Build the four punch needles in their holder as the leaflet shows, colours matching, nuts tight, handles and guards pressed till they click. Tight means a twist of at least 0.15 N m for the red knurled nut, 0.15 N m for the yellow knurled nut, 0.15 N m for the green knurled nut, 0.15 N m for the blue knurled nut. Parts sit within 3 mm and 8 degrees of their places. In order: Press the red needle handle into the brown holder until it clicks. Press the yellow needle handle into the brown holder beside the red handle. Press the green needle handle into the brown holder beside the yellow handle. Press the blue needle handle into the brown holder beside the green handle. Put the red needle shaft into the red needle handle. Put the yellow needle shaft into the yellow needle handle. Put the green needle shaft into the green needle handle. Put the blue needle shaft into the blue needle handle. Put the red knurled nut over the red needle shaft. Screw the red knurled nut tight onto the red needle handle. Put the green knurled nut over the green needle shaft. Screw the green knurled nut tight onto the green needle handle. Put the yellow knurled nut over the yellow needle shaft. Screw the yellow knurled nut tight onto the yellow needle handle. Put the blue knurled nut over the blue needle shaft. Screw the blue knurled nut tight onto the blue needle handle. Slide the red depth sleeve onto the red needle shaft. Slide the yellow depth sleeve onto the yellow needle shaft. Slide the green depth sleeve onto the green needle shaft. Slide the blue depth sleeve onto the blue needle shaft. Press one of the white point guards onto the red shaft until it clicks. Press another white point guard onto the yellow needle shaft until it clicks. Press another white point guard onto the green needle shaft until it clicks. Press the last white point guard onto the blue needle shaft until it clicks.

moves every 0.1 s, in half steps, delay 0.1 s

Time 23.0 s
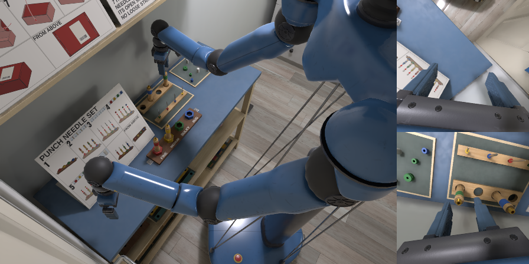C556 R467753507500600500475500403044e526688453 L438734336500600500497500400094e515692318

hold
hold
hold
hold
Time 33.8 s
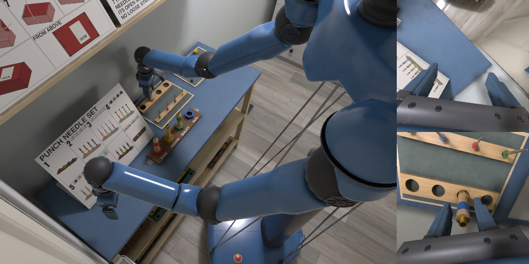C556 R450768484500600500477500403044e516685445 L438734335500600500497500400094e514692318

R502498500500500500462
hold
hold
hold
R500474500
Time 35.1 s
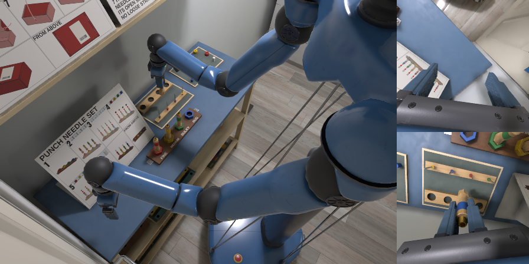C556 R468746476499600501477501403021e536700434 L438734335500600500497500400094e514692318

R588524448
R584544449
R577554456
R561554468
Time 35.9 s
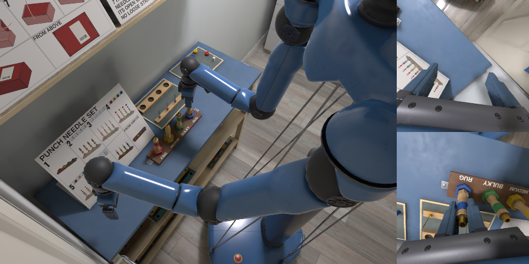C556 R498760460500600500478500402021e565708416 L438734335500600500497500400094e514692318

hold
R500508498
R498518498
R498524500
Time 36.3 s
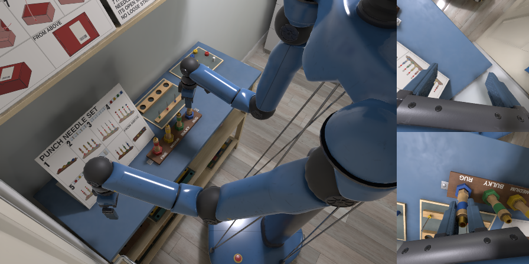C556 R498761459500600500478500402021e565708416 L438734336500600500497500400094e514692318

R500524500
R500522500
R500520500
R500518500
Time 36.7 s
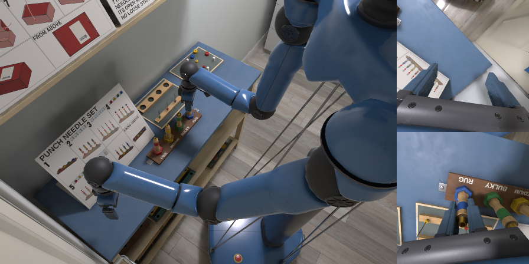C556 R497766459500600500478500402021e565708416 L438734336500600500497500400094e514692318

R502520500
R502520500
hold
R500512500
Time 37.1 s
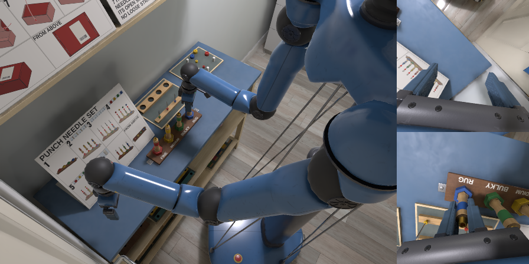C556 R497767459499600500478500402021e564708416 L439734335500600500497500400094e515692318

R500506500
R500498500
R500492500
hold
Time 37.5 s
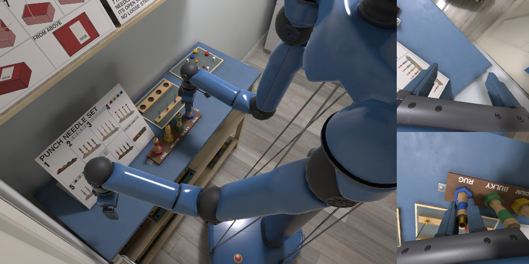C556 R497767459499600500478500402021e565708416 L438735336500600500497500400094e515692318

R500490500
hold
hold
R500492500500500500523
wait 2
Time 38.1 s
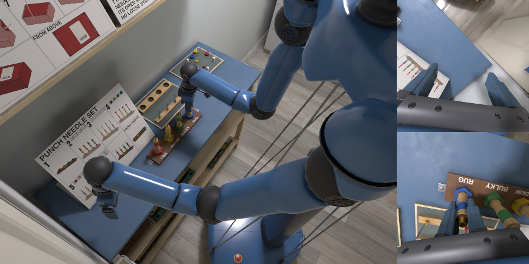C556 R497767459500600500478500403021e565708416 L438734336500600500497500400094e514692318

hold
R502500498
hold
hold
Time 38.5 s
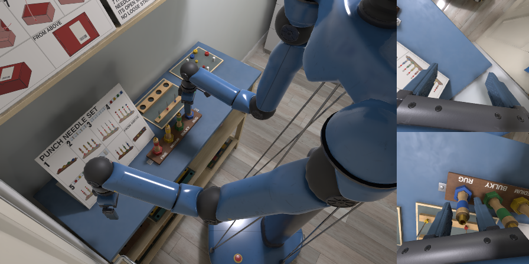C556 R497766459499600500478500402044e565708416 L438734335500600500497500400094e515692318

hold
hold
R504470499
R502442500
R490440503
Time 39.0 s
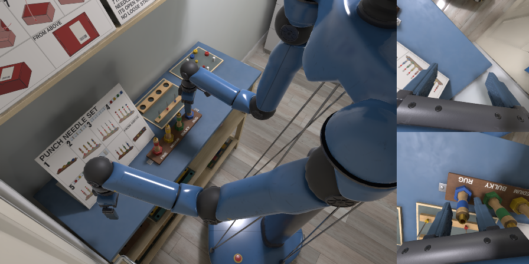C556 R498763459499600500478500402044e565708416 L438734336500600500497500400094e514692318

R473452506500500498482
R448476513
R425504518
R410522524
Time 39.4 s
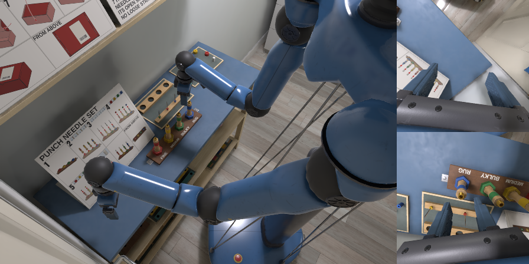C556 R492753461500600500478500402044e559707419 L438734335500600500497500400094e514692318

R408530525500500502500
R430532524
R456530522
R480516513
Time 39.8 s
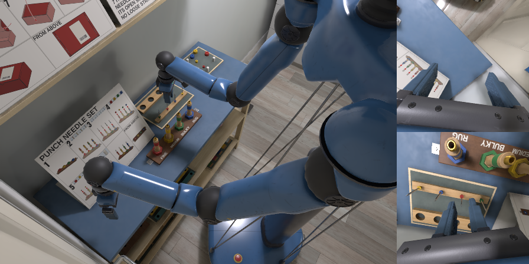C556 R473759466501600500478500403026e543703428 L438735336500600500497500400094e515692318

hold
hold
hold
R500518500
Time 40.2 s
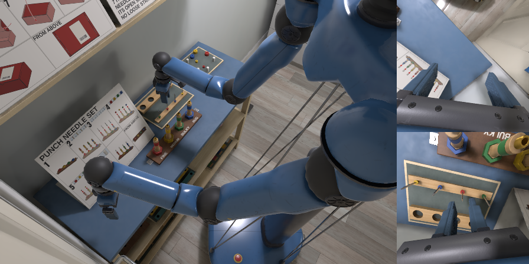C556 R471761468500600500478500403026e540702429 L438734336500600500497500400094e514692318

R500534502
R500540502
R500540500
R502534500
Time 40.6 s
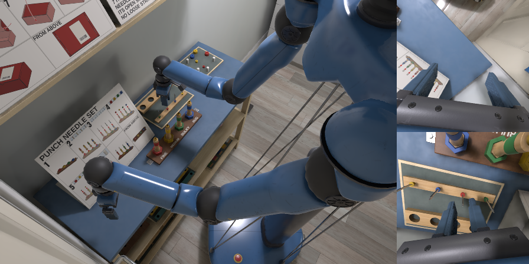C556 R470768468500600500478500402026e540702429 L438734335500600500497500400094e515692318

R502526500
R500514500
hold
hold
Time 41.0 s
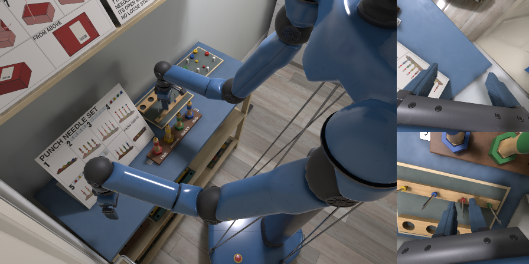C556 R471774468500600500478500403026e540702430 L438734335500600500497500400094e514692318

R500498500500500500474
hold
hold
hold
hold
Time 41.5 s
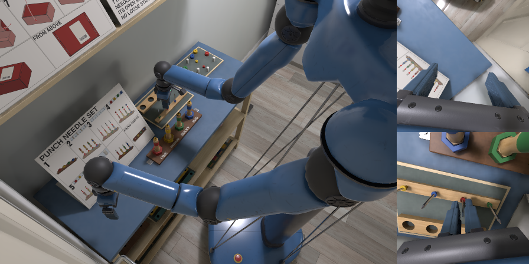C556 R471774468500600500478500403006e539702430 L438734336500600500497500400094e514692318

hold
hold
hold
R500480500
R501456496
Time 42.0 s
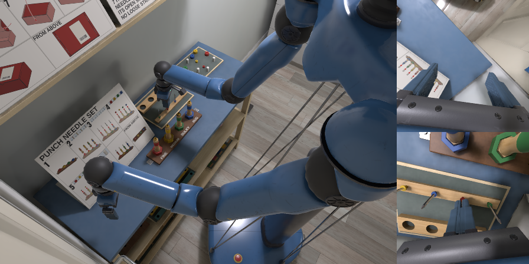C556 R471773468500600500478500403002e539702430 L438734336500600500497500400094e514692318

R505442482
R507438465
R504440444
R496444429
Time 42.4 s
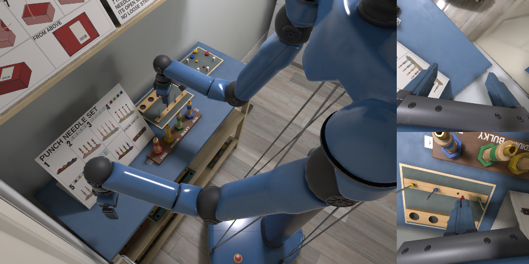C556 R471760463499600500478500403002e542703427 L438734336500600500497500400094e514692318

R488454417
R482464413
R482468413
R482466413
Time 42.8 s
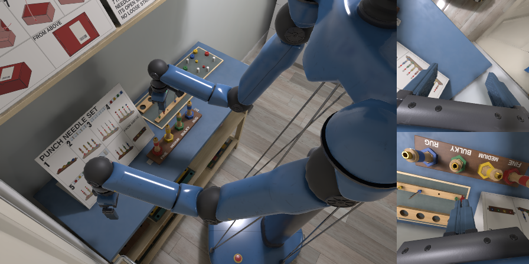C556 R468750445500600501478501403002e544704422 L438734335500600500497500400094e514692318

R484464413
R486464413
R488474411
R488488413
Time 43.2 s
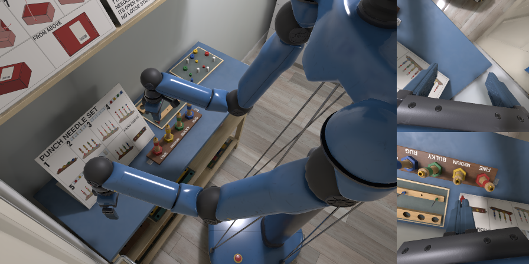C556 R464743425500600501478501403002e542704417 L438734336500600500497500400094e514692318

R490500428
R491508448
R494506473
hold
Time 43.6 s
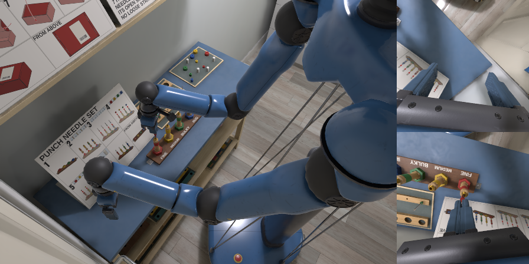C556 R462743411500600500478500403002e540704413 L438734335500600500497500400094e514692318

hold
hold
R502508500
R500516500
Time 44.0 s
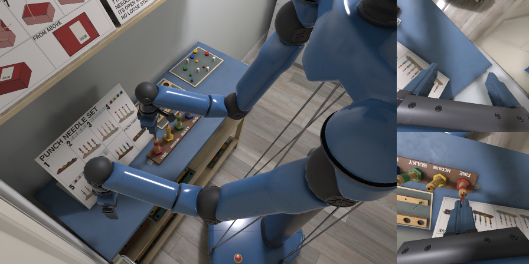C556 R462743411500600500478500403002e540704413 L438734336500600500497500400094e514692318

R500518500
R500520500
R502526500
R500518502
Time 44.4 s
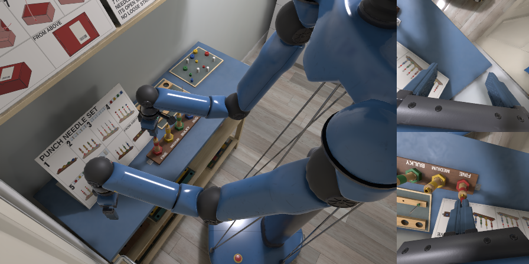C556 R462747411500600500478500403002e541704413 L438734335500600500497500400094e515692318

R500508500
hold
hold
R500500500500500500524
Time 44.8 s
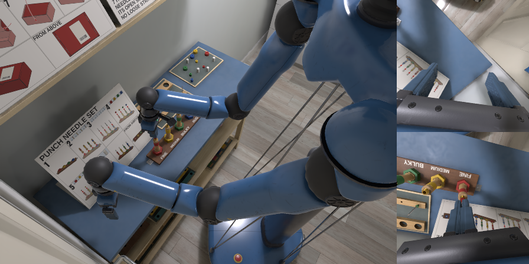C556 R462749411500600500478500403002e541704413 L438734335500600500497500400094e514692318

hold
hold
hold
R502500500
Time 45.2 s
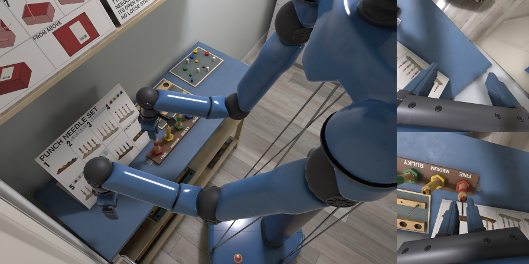C556 R462749411500600500478500403025e541704413 L438734335500600500497500400094e514692318

hold
hold
hold
R475500505
R450500513
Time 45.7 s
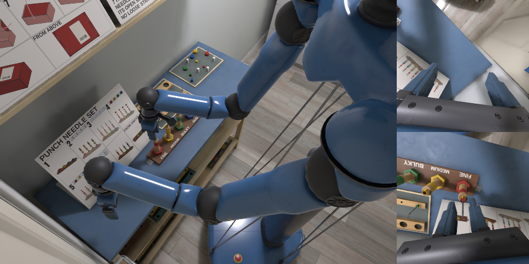C556 R462749411500600500478500403026e541704413 L438734335500600500497500400094e514692318

R447500533
R460502553
R481502576
R505502592
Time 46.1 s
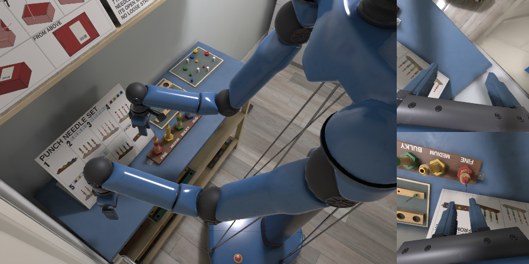C556 R452750418500600500478500403026e531700415 L438735335500600500497500400094e515692318

R523504596
R533504596
R537506594
R537508592
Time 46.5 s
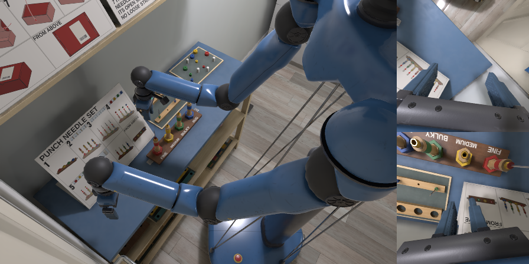C556 R456751439500600500478500402026e533701422 L438734336500600500497500400094e514692318

R540510590
R544512589
R550514586
R553514584
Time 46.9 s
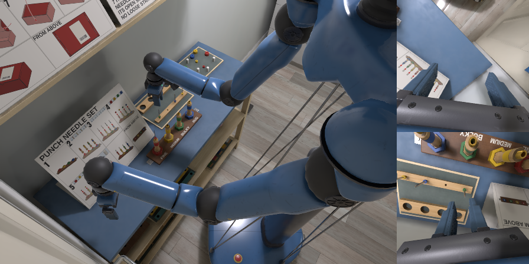C556 R465753459500600500478500402026e538702427 L438735335500600500497500400094e514692318

R555516583
R555518581
R555520579
R556520577
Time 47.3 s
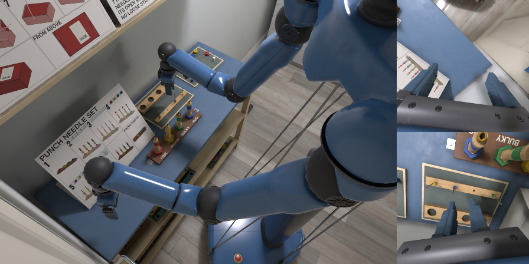C556 R477757478500600500478500402026e542702432 L438734336500600500497500400094e514692318

R544518563
R532516543
R517510523
hold
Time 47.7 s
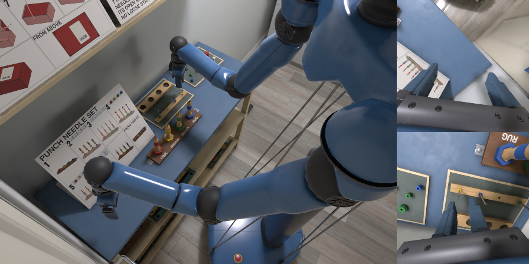C556 R487761492500600500478500402026e545702436 L438734336500600500497500400094e514692318

R500498500
hold
hold
hold
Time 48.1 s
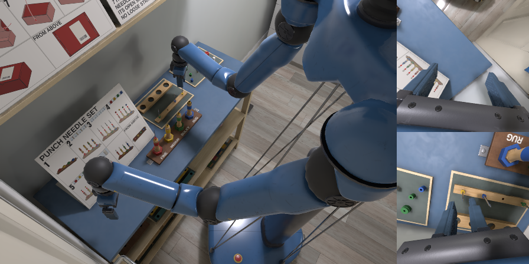C556 R488761493500600500478500403026e545702436 L438734335500600500497500400094e514692318

R500516500
R500532500
R500540500
R500540500
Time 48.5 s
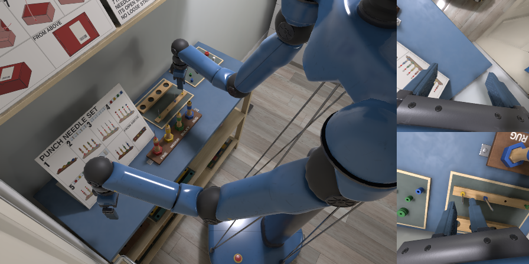C556 R488766493500600500478500403026e545702436 L438734336500600500497500400094e514692318

R500534500
R500526500
hold
R500502498
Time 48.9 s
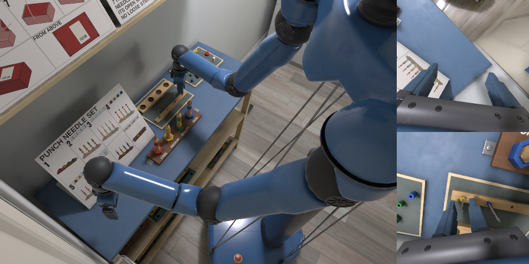C556 R488773493500600500478500403026e544702437 L438734336500600500497500400094e514692318

R500500498500500500474
hold
hold
hold
hold
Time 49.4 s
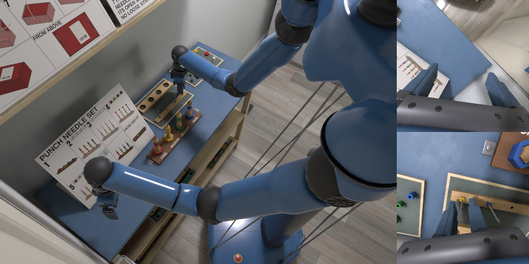C556 R488773492500600500478500403018e544702437 L438734335500600500497500400094e514692318

hold
hold
hold
R502478500
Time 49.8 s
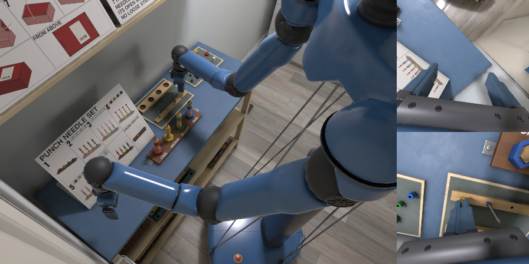C556 R488773492500600500478500403002e544702437 L438734336500600500497500400094e514692318

R501454496
R503438478
R504430454
R503428436
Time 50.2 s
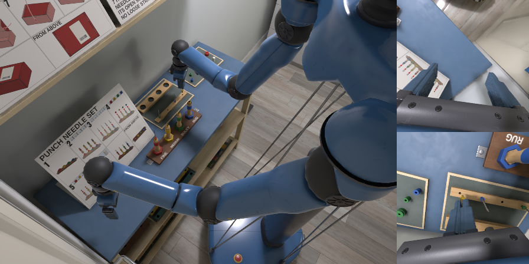C556 R488763489500600500478500403003e546703435 L438734336500600500497500400094e514692318

R497428423
R490436414
R483448409
R475462404
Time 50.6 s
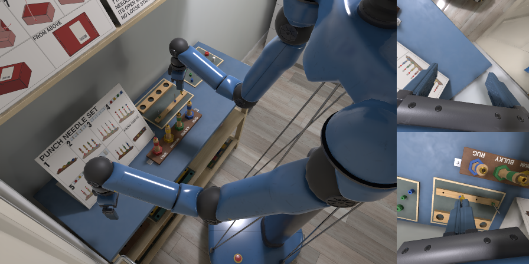C556 R487748472500600501478501403003e550705427 L438734335500600500497500400094e514692318

R472472399
R468482396
R466488398
R468492396
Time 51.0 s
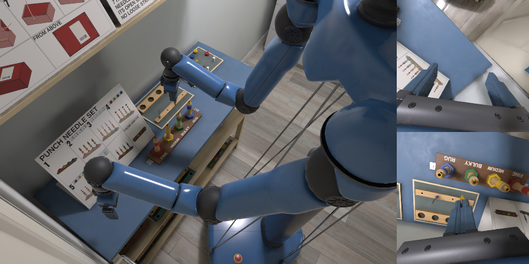C556 R480742450500600501478501403003e551706421 L438734336500600500497500400094e514692318

R470496399
R478504414
R485510435
R493508465
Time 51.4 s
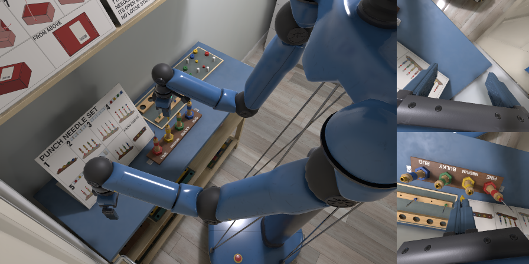C556 R474742430500600501478501402003e550706417 L438734335500600500497500400094e514692318

hold
hold
hold
R500508500
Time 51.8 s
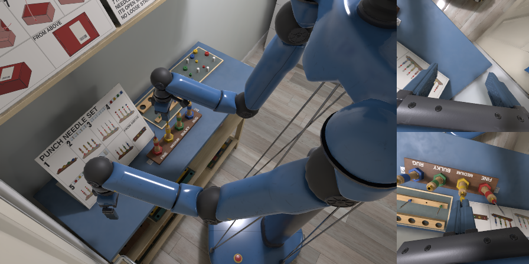C556 R474743427500600500478500403003e550706416 L438734336500600500497500400094e514692318

R498516500
R498518500
R500518500
R502518500
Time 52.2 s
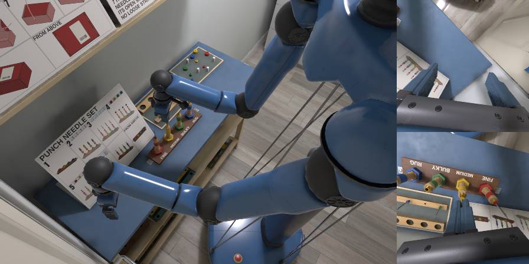C556 R473746427500600500478500403003e550706416 L438734335500600500497500400094e514692318

R500516500
R500510500
hold
hold
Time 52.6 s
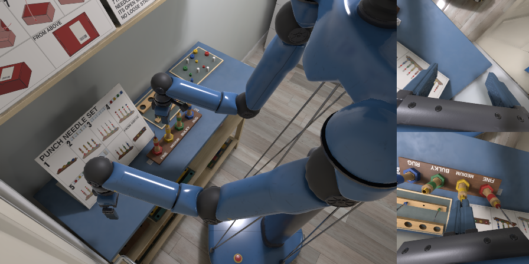C556 R473749427500600500478500403003e551706416 L438734335500600500497500400094e514692318

R500502500500500500523
hold
hold
hold
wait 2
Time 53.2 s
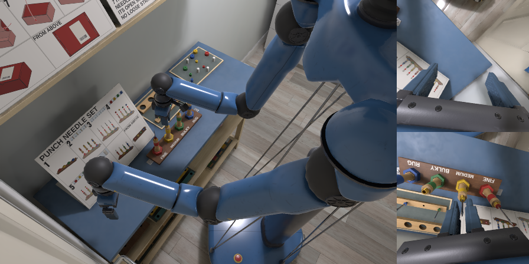C556 R473749427500600500478500402022e551706416 L438734335500600500497500400094e514692318

hold
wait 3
R479502505500496500500
R460504510500492500500
R462506523500490500500
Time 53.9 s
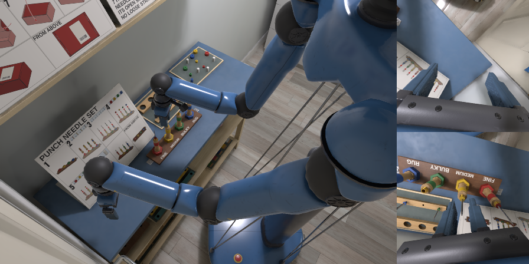C556 R472749427500600500479500402026e549706416 L438734335500600500497500400094e514692318

R473508537500490500500
R482518556500488500500
R488528573500484500500
R488534581500482502500
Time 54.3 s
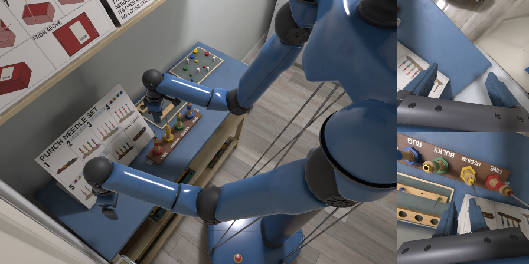C556 R465752436500600500487500401026e542704419 L438735335500600500497500400094e514692318

R487536579502484502500
R489532565502486500500
R491524547502490500500
R496512526502494500500
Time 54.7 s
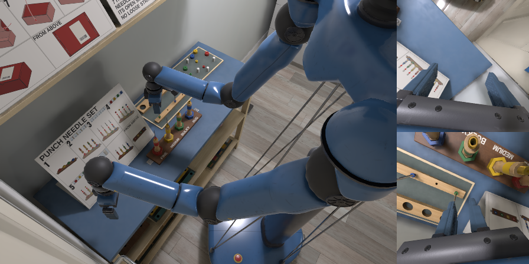C556 R462760452500600500500500400026e537702425 L438734336500600500497500400094e515692318

hold
hold
hold
R500500500
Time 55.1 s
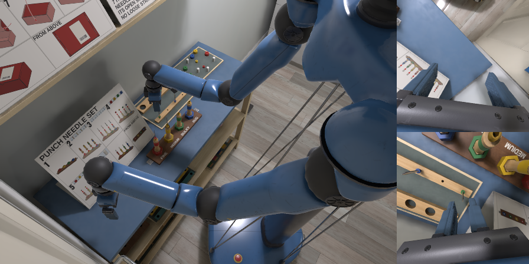C556 R462761456500600500502500400026e536701426 L438734335500600500497500400094e514692318

hold
R498508500
R498524500
R500536500
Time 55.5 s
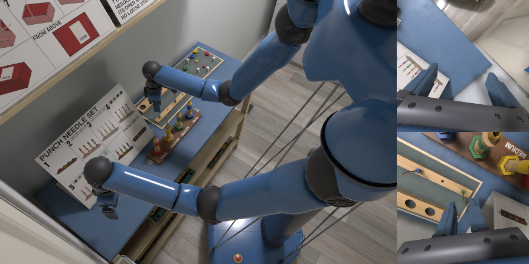C556 R462762456500600500502500400026e536701426 L438734336500600500497500400094e514692318

R500540500
R500538500
R500532500
R500520500
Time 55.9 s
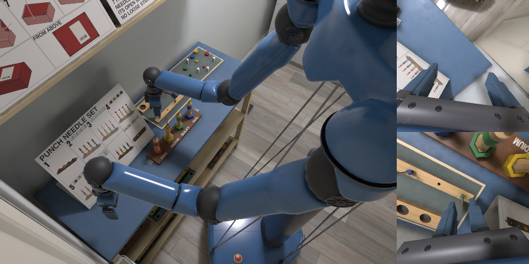C556 R461771456500600500502500400026e535701427 L438734335500600500497500400094e514692318

hold
hold
R502498498500500500474
hold
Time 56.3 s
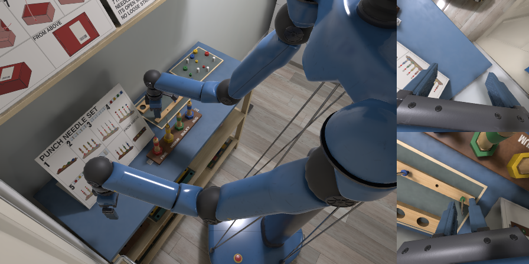C556 R461773456500600500502500400026e535701427 L438734336500600500497500400094e514692318

R500500500
hold
hold
hold
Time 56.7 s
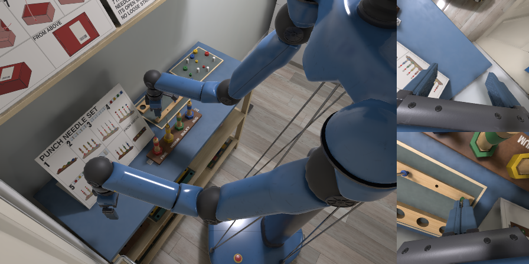C556 R462774456500600500502500400003e535701427 L438734335500600500497500400094e514692318

hold
hold
R500478500
R502458498
R516448488
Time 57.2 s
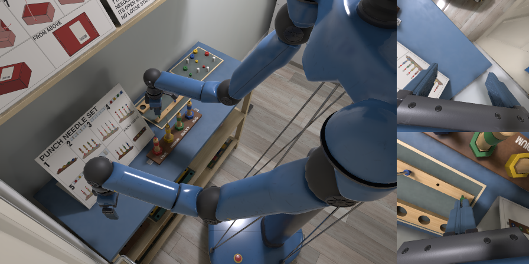C556 R461770456500600501502501400003e535701427 L438734336500600500497500400094e514692318

R529444478
R536434475
R540428475
R546428478
